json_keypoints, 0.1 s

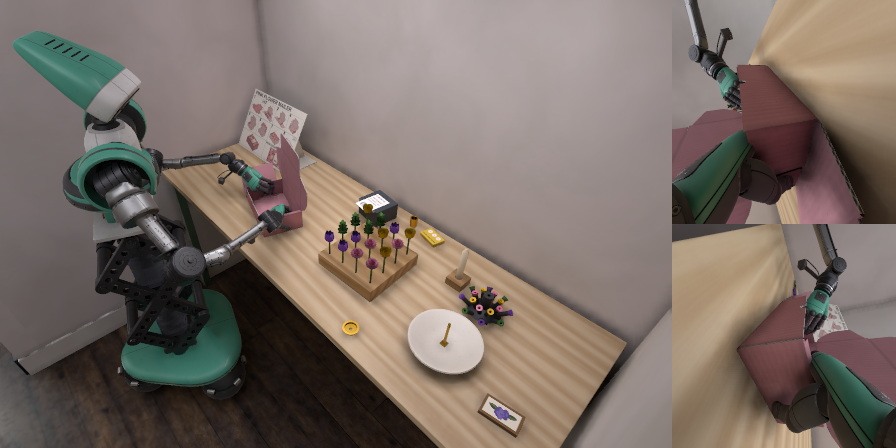R 507 -128 28, 59 16 -79, -8 99 14, 13, tips 16 32 124, 21 59 125, 4 61 124, -13 58 122, -27 59 109. L 511 120 29, 75 1 -66, 3 100 4, 0, tips 12 -37 124, 23 -49 124, 3 -49 124, -12 -49 121, -27 -49 109. Base. Camera 201 -1302 1026, 31 70 -64, 91 -41 -1
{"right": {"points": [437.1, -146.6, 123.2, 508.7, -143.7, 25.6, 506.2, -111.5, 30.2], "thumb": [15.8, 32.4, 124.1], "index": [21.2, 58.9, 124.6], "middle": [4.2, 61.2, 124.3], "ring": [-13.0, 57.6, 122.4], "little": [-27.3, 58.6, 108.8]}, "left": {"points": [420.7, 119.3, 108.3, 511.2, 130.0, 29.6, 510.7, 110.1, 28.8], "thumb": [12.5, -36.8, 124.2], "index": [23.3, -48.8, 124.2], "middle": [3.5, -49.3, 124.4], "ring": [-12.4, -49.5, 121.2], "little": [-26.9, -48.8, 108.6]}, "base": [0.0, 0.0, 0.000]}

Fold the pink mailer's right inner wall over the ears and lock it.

{"right": {"points": [437.7, -154.0, 109.0, 509.7, -141.8, 13.3, 507.7, -122.1, 16.4], "thumb": [16.9, 46.3, 120.2], "index": [20.3, 53.2, 123.3], "middle": [4.2, 58.7, 124.3], "ring": [-12.0, 55.1, 121.4], "little": [-27.2, 58.4, 108.8]}, "left": {"points": [423.1, 120.2, 98.0, 513.7, 130.9, 19.3, 513.1, 110.5, 18.5], "thumb": [18.8, -65.3, 111.2], "index": [20.0, -37.6, 118.7], "middle": [4.8, -42.5, 121.1], "ring": [-11.8, -46.3, 119.8], "little": [-26.9, -48.1, 108.3]}, "base": [0.0, 0.1, 0.000]}
